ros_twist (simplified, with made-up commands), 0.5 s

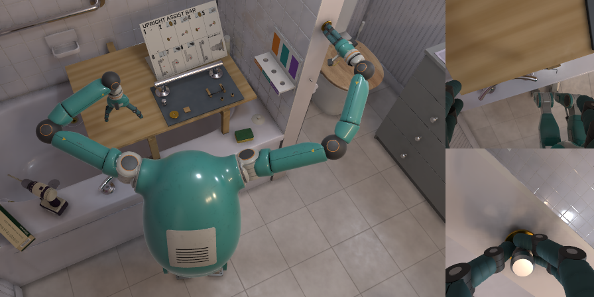R 524 -566 1316, 93 37 -1, -25 64 72, 7, tips 0 -14 145, 12 1 143, -12 19 146. L 398 292 973, 0 0 -100, 1 -100 0, 126, tips 0 75 145, 12 -74 147, -12 -74 147. Base. Camera -623 -63 2329, 52 -5 -85, -6 -100 2

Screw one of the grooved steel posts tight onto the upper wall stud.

right_twist: {linear: {x: 0.000, y: 0.000, z: 0.000}, angular: {x: 0.17, y: 0.06, z: 0.00}}
right_gripper: {position: 0.000}
right_thumb: {thumb_x: 0.000, thumb_y: 0.000, thumb_z: 0.000}
right_index: {index_x: 0.000, index_y: 0.000, index_z: 0.000}
right_middle: {middle_x: 0.000, middle_y: 0.000, middle_z: 0.000}
left_twist: {linear: {x: 0.000, y: 0.000, z: 0.000}, angular: {x: 0.00, y: 0.00, z: 0.00}}
left_gripper: {position: 0.126}
left_thumb: {thumb_x: 0.000, thumb_y: 0.000, thumb_z: 0.000}
left_index: {index_x: 0.000, index_y: 0.000, index_z: 0.000}
left_middle: {middle_x: 0.000, middle_y: 0.000, middle_z: 0.000}
cmd_vel: {linear: {x: 0.000, y: 0.000}, angular: {z: 0.000}}
